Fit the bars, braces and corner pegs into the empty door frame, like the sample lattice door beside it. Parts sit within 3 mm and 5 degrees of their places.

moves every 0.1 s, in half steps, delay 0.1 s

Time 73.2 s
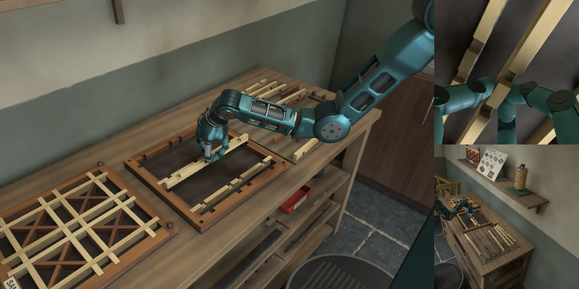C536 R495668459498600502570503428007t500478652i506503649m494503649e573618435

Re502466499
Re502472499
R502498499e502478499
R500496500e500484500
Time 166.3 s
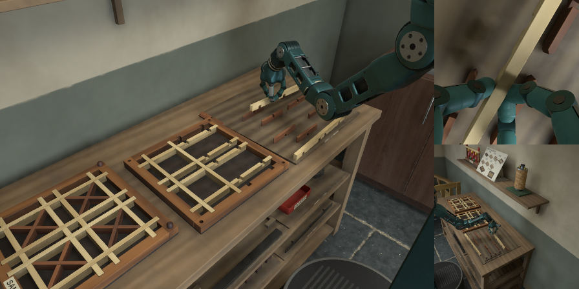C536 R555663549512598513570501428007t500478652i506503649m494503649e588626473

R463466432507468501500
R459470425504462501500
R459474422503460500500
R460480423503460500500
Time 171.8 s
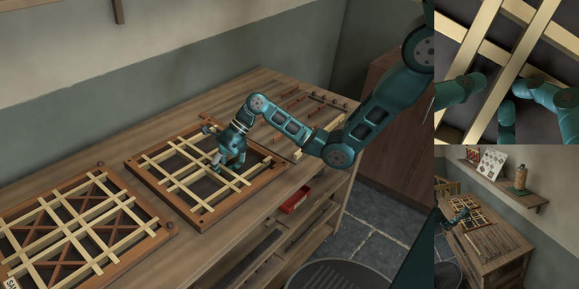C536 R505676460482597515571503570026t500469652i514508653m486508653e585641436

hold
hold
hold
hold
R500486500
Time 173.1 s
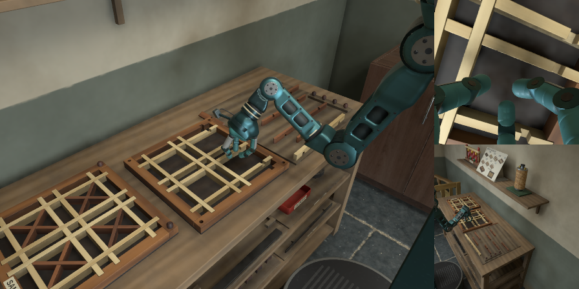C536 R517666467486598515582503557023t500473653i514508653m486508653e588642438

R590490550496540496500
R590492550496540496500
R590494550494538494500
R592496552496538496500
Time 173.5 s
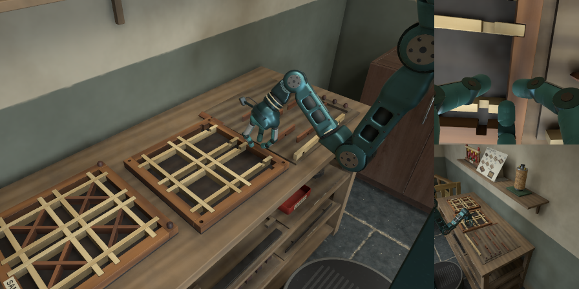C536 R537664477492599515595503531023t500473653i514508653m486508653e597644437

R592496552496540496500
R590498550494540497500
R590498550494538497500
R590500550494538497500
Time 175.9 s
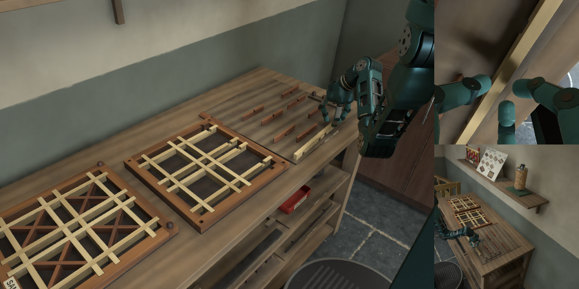C536 R608671516500600500574500433023t500473653i514508653m486508653e614643447

R499524501
R500518500
hold
hold
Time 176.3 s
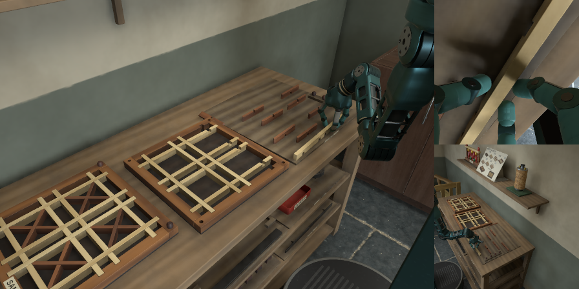C536 R608675516500600500574500433023t500473653i514508653m486508653e614644445

hold
Rt500506500i498499500m503499500
R500500500t500512500
Rt500513500
Rt500505497i491495496m509495496
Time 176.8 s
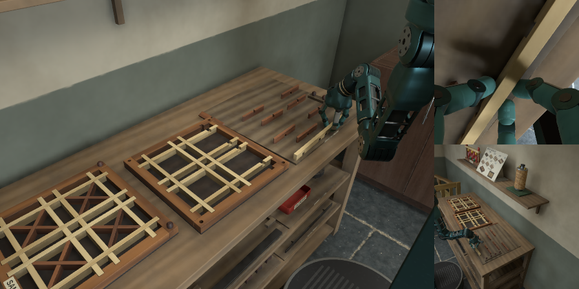C536 R608675516500600500574500433017t500479653i513507653m487507653e614644444

Rt500511493i480489488m519489488
Rt500515490i476486484m524487484
Rt500518491i483490489m516491489
R500498500t500522488i482489487m517490487
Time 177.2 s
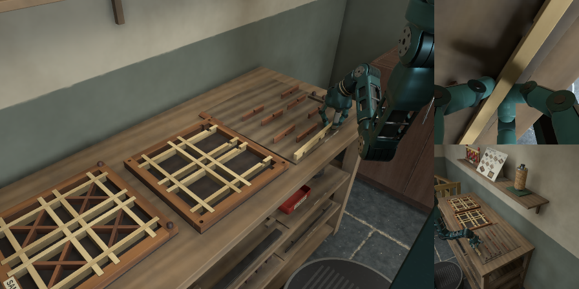C536 R608676516500600500574500433007t500478653i506503650m494503650e614644444

R500492500t500523488i478487483m522487483
R500482500i478487482m522487482
R500468500t500523488
R500456500
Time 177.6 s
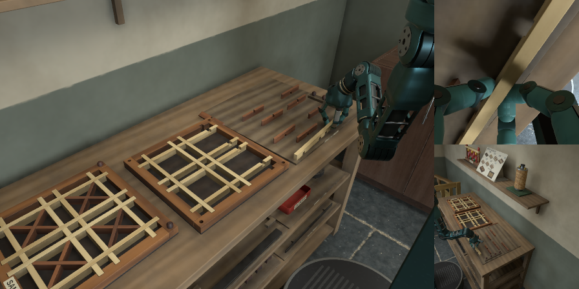C536 R608673516500600500574500433007t500479652i506503650m494503650e614644445

R500458500i478487482
R500466500
R500480500
hold
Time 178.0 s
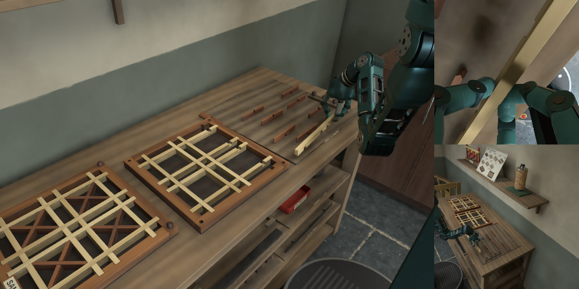C536 R608665516500600500574500433006t500479652i506503650m494503650e615643448

hold
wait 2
R486484503500496500500
R469466506499488501500
R442454511499478501500
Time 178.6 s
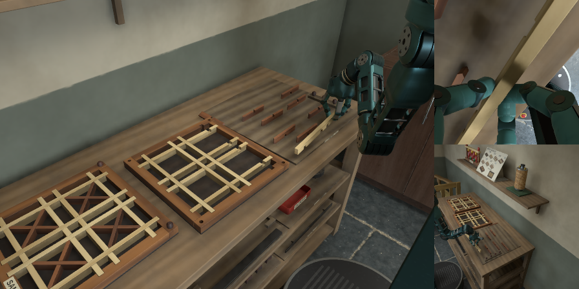C536 R607664517500600500575500433006t500479652i506503650m494503650e614642450

R418452513499468501500
R404456514499464501500
R400464512497462503500
R400470509497462503500
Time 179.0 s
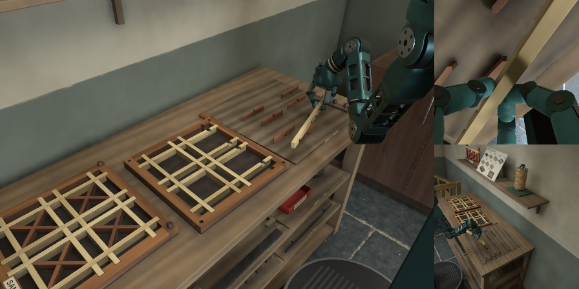C536 R592654519500600499587500450006t500479652i506503650m494503650e610638460

R398476505499462504500
R398480502500464503500
R398484497499464501500
R398488494499464501500
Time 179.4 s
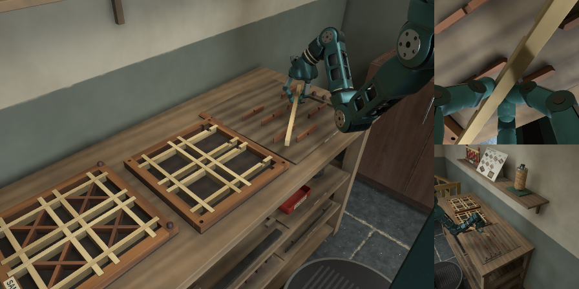C536 R571649520499600498597501475006t500479652i506503650m494503650e601633468

R399492490497462503500
R403496485497462503500
R406500482497464503500
R409504479499464501500
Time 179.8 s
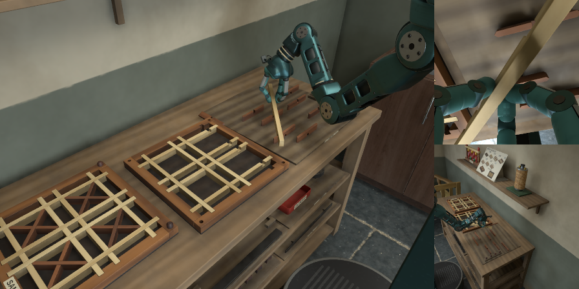C536 R550648518499600496600501502006t500479652i506503650m494503650e590628472

R410508475499464501500
R413512472497464503500
R417516471497464503500
R423520471499462501500
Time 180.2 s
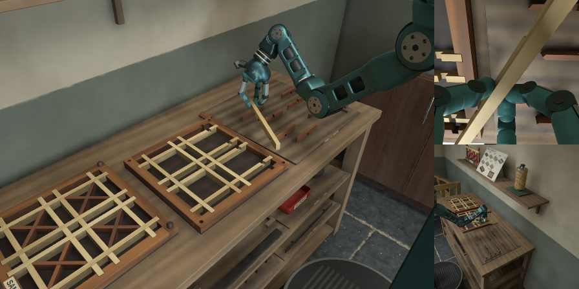C536 R531649513500600494596502528006t500479652i506503650m494503650e579623473

R426524468499462501500
R429530468499464501500
R433536469499464501500
R441540474499468501500
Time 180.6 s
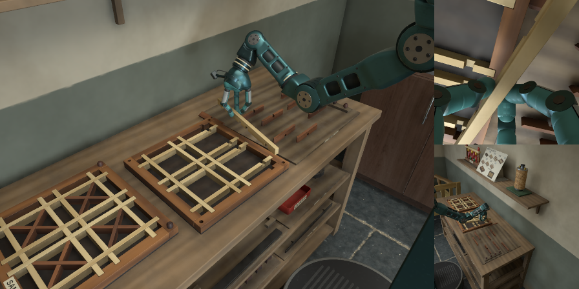C536 R515655507501600493585503553006t500479652i506503650m494503650e570618472

R454540478499474501500
R470534485499484501500
R483526492500490500500
R493514496
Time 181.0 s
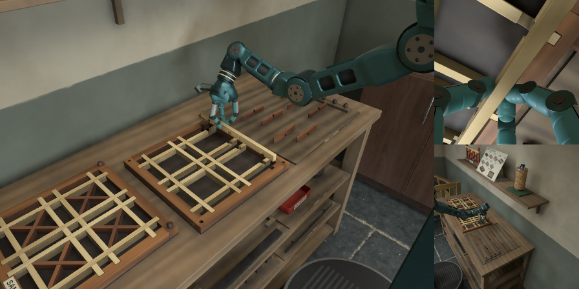C536 R505663502502600492573503568006t500479652i506503650m494503650e563612472

hold
R500502500
hold
hold
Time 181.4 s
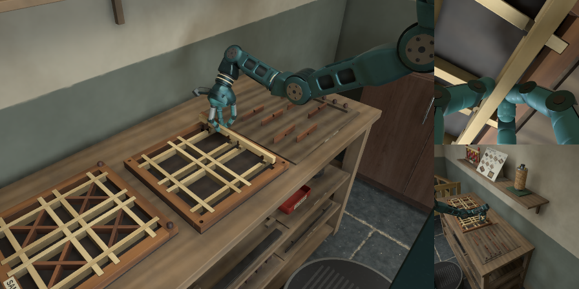C536 R504665502503600493572503570006t500479652i506503650m494503650e562611472

R501518501497500500500
R501534501
R500530500
R500516500
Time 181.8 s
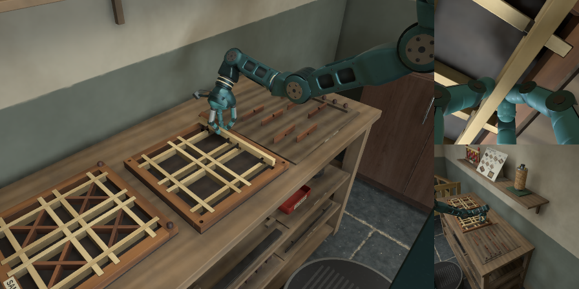C536 R504669502503600492572504570006t500479652i506503650m494503650e562610472

R500510500
R501512499
R500508500
hold
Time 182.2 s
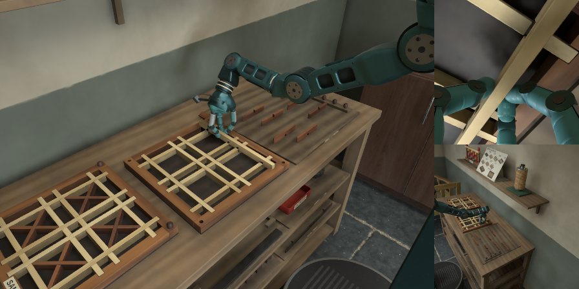C536 R504672502503600492572504570006t500479652i506503650m494503650e562610472

hold
hold
R500508500
R500516500
R500518500
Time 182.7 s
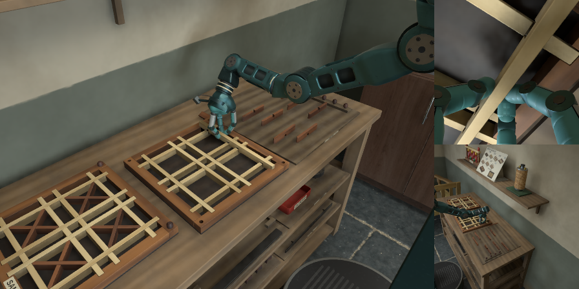C536 R504673502503600492572504570006t500479652i506503650m494503650e562610472

R500514500
hold
R500502500
hold
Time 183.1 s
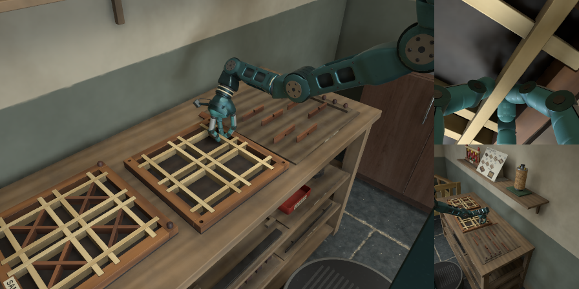C536 R504676502503600492572504570006t500478652i506503650m494503650e562610473

hold
Rt500502497i497498498m503499498
Rt500489499i508505503m492505503
hold
Rt500488499
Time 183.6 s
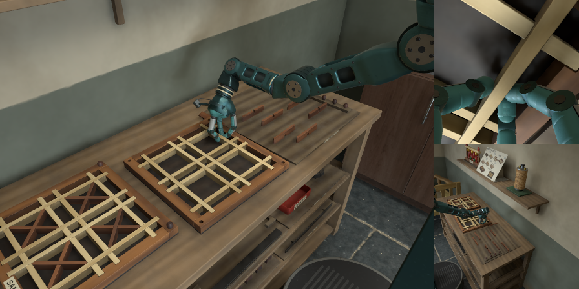C536 R504676502503600492572504570010t500476651i507504650m493504650e561610473

Rt500498501i504502501
Rt500504501
Rt500506501
hold
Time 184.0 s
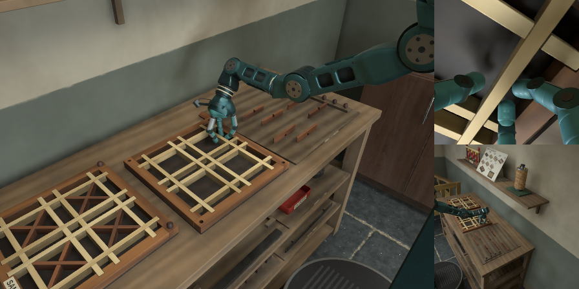C536 R504676502503600492572504570026t500468652i514508652m487508652e561610473

Rt500502500
hold
hold
R500486500
R500474500
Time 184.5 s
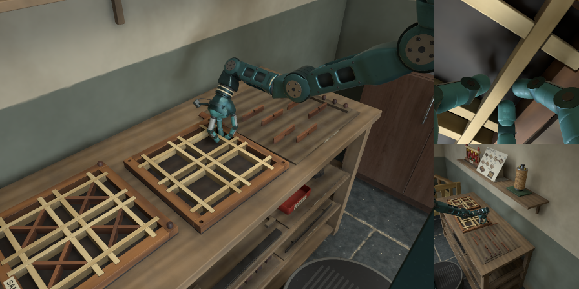C536 R504676502503600492572504570023t500472652i514508652m487508652e561610473

R500468500
R503468503500502500500
R513470515500516500500
R526474531500532500500
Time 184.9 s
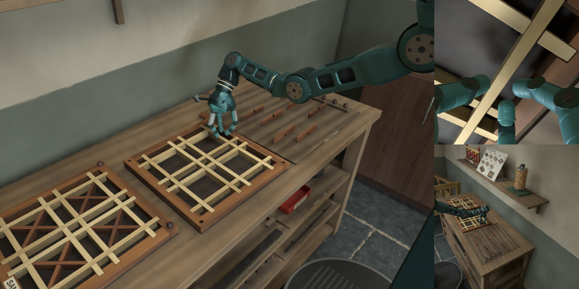C536 R504670502502600492572504569023t500472652i514508652m487508652e562611472

R539480546503546500500
R545482554503552500500
R547486556503554500500
R545488557503556500500
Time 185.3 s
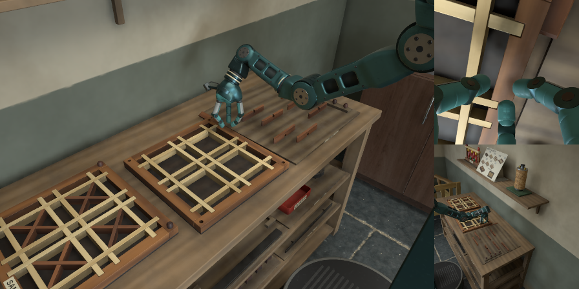C536 R511665510500600493589503545023t500472652i514508652m487508652e569616473

R547492556504556498500
R547494556504556498500
R547498556504556498500
R545500557503556497500
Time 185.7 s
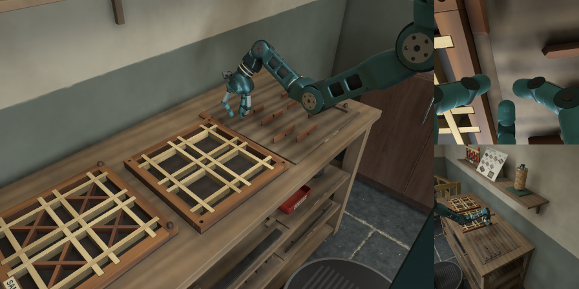C536 R521663522498600495600502506023t500472652i514508652m487508652e576621473

R545502557503554497500
R545502557503554497500
R547506556503556497500
R545510554503554497500
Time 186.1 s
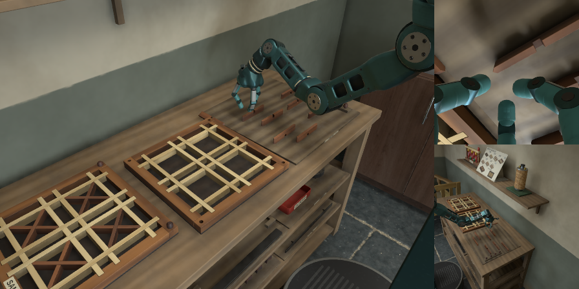C536 R530663534498600497594501467023t500472652i514508652m487508652e581622475

R539512549503548497500
R531510540503538497500
R522512529503528497500
R516512518501520499500
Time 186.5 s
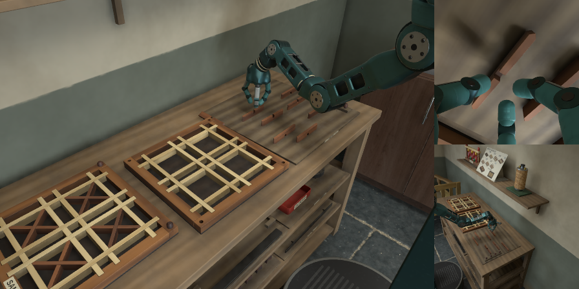C536 R538665545499600499577500436023t500472652i514508652m487508652e583621477

R509508508
hold
hold
R500500500
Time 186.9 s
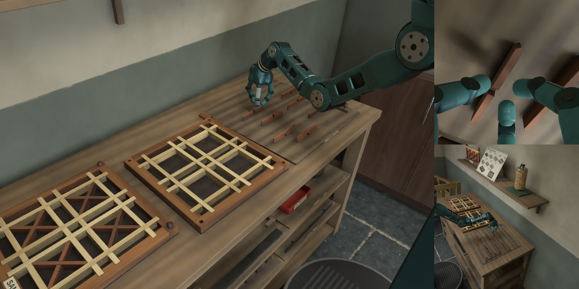C536 R541667547500600500571500430023t500472652i514508652m487508652e583621477

Rt500504500
hold
hold
hold
hold
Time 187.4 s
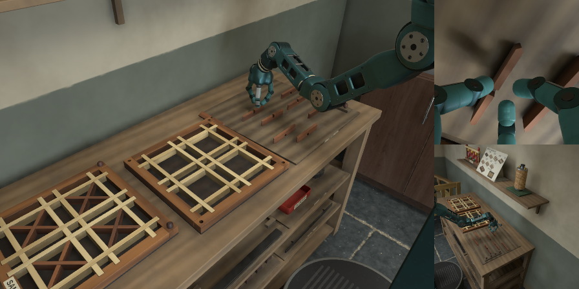C536 R541667547500600500571500430020t500476652i514508652m487508652e583621477

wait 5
R500512500
R500524500
R500532500
R500528500
R500524500
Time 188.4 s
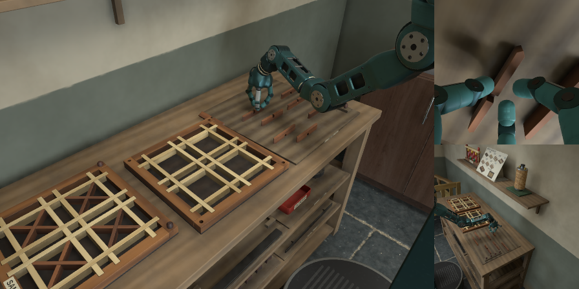C536 R541671547500600500571500430020t500476652i514508652m487508652e584622477

R500516500
R500508500
hold
hold
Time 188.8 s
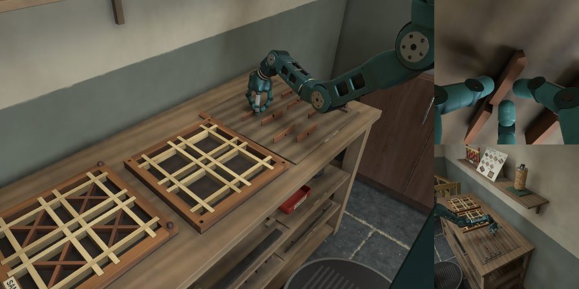C536 R541675547500600500571500430020t500476652i514508652m487508652e584622477

hold
Rt500504501i497498500m503498500
hold
Rt500505500
Ri497498500m503498500
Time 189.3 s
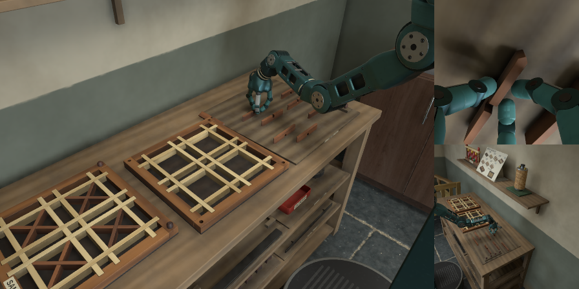C536 R541675547500600500571500430015t500480653i512507653m489506652e584622477

Ri497498500m504498500
Rt500502499i496498499m504498499
Rt500503499i496498499m505497498
Rt500505499i495497498m506497497
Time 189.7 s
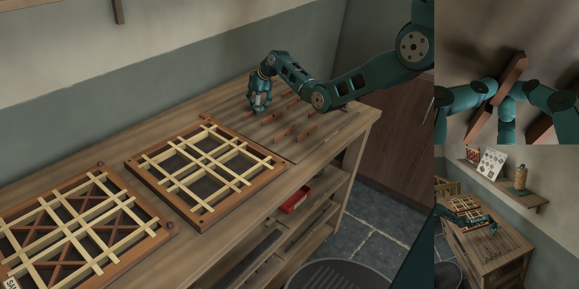C536 R541675547500600500571500430010t500481653i509505653m491505653e584622477

Rt500506499m506497497
Rt500507498i495497497m506496496
Rt500507497i494497497
hold
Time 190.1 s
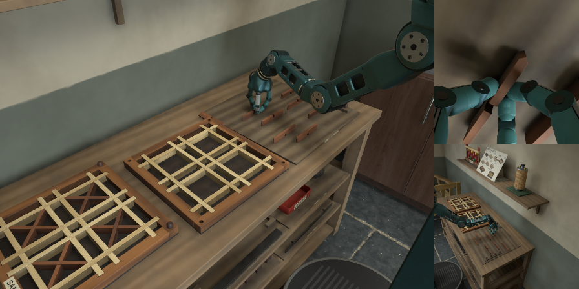C536 R541675547500600500571500430007t500481653i508504652m493504652e584622477

hold
R500492500
R500484500
R500472500
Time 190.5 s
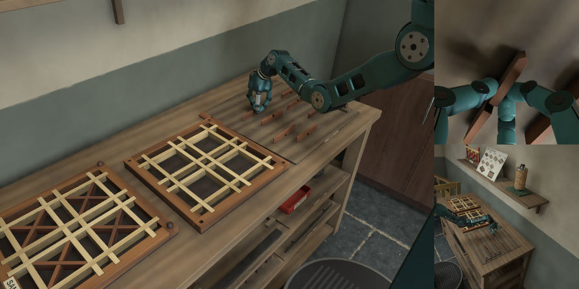C536 R541674547500600500571500430007t500481653i507504652m493504651e584622477

R500464500
R500464500
R500472500
R499484499
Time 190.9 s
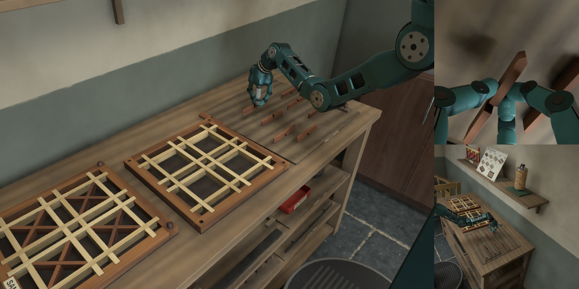C536 R541667547500600500571500430007t500481653i507504652m493504651e584621477

hold
hold
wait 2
R487490488500494500500
R472480471501488501500
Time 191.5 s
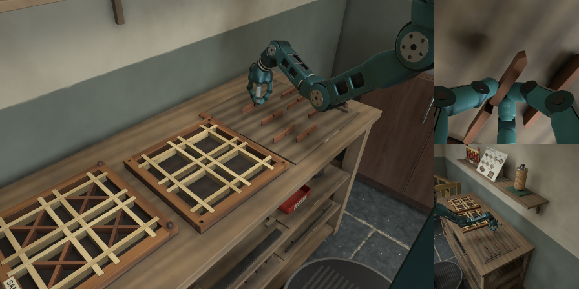C536 R541666547500600500571500430007t500481653i507504652m493504651e583621477

R452476449501478501500
R436476434501470501500
R428480425501466501500
R426488424502466504500
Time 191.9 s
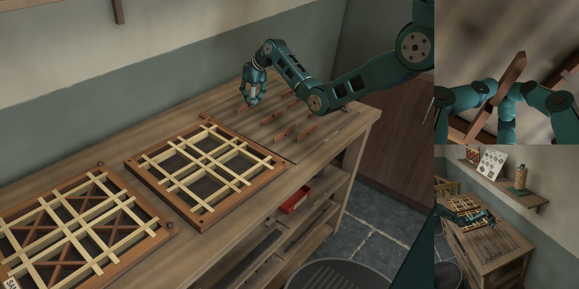C536 R532661538499600501581501441007t500481653i507504652m493504651e580623473

R426496424502466504500
R426500424500466503500
R427506422500466503500
R426510424499466504500
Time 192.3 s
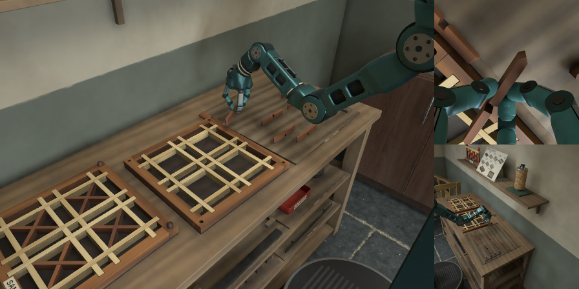C536 R516660522497600502593504463007t500481653i507504652m493504651e575625467

R426516424499466504500
R430520428500468503500
R441522438502472504500
R451522450499478504500
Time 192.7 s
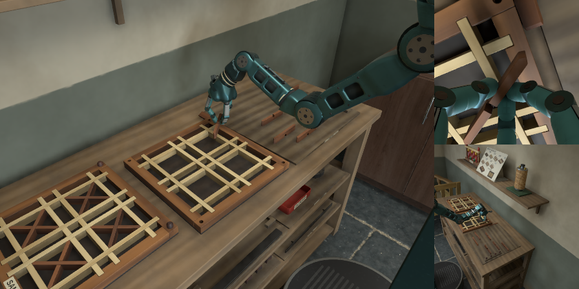C536 R501663506494600501599506486007t500482653i507504652m493504651e569625461

R467522465500484503500
R480518478499490501500
R488512489
hold
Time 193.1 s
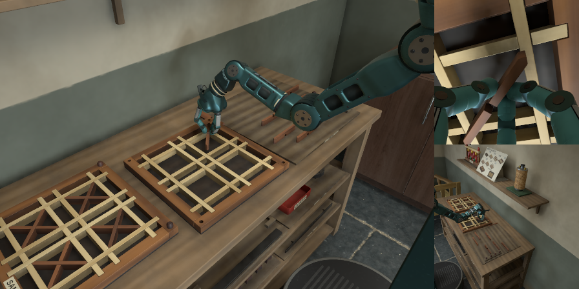C536 R493668498493600500600507499007t500482653i507504652m493504651e566624458

hold
R501498501501500501500
hold
hold
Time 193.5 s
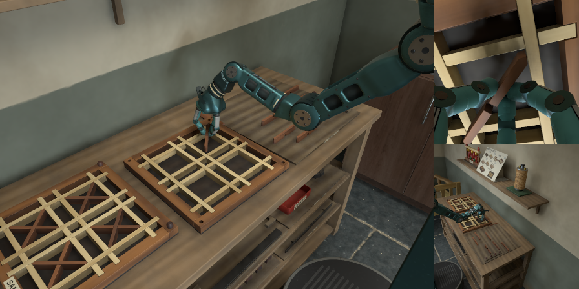C536 R492668497492600500600508500007t500482653i507504652m493504651e566624458

R500504500
R501508499
R501508499
R500506500
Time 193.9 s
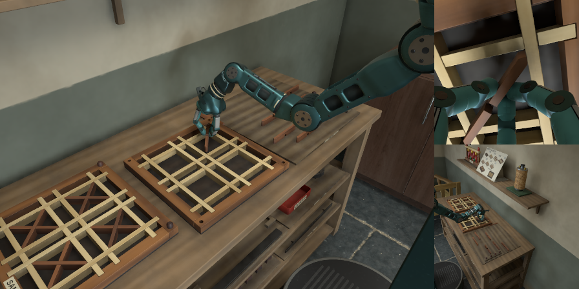C536 R492669497492600500600508500007t500482653i507504652m493504651e566625458

R500508500
R500512500
hold
hold
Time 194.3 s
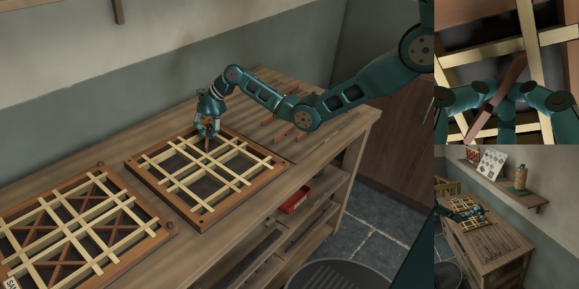C536 R492671497492600500600508500007t500482653i507504652m493504651e566625458

hold
R500510500
R501520501
R501522499
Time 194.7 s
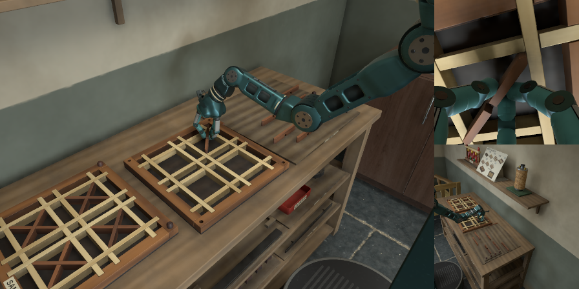C536 R492673497492600500600508500007t500482653i507504652m493504651e566625458

R500516500
R500508500
hold
R500500500
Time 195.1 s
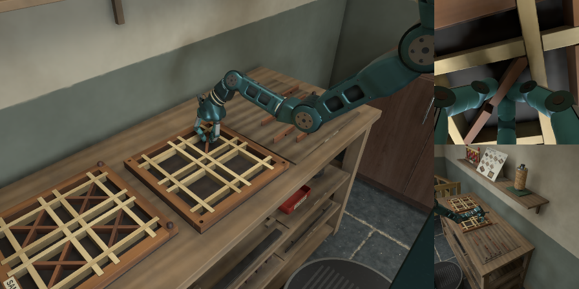C536 R492675497492600500600508500006t500482653i507504652m493504651e567625457

hold
R500500500t500497499i503502500m497502500
hold
Rt500496499
Rt500496499i503502500m497502500
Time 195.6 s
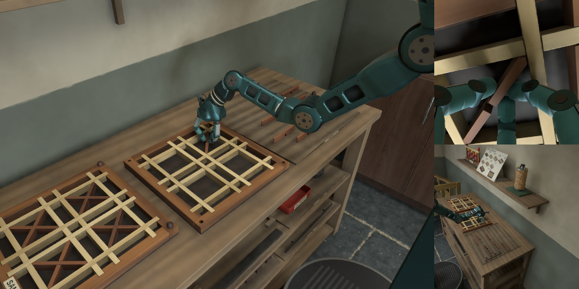C536 R492675497492600500600508500012t500479652i509505652m491505651e567626457

Rt500495500i501501500m498501500
Rt500497500m499500500
Rt500499501i500500501
hold
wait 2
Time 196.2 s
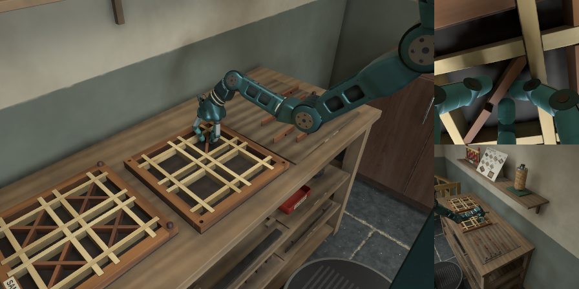C536 R492675497492600500600508500017t500474653i510506652m490506651e567626457

hold
R500476500
R503456503
R523456519500506500500t500501500m500500501
R549472536499512499500
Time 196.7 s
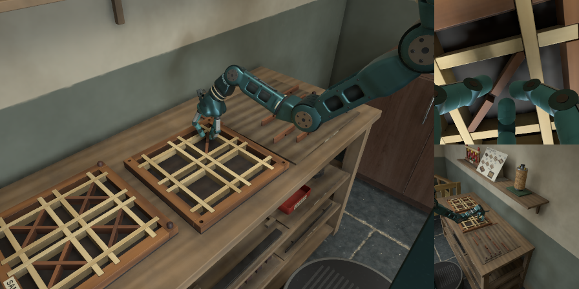C536 R493670498492600500600508499017t500474653i510506653m490506651e567625458

R572480549500518497500t500502500
R582484559500522497500
R589488563500522497500
R588488564500522497500
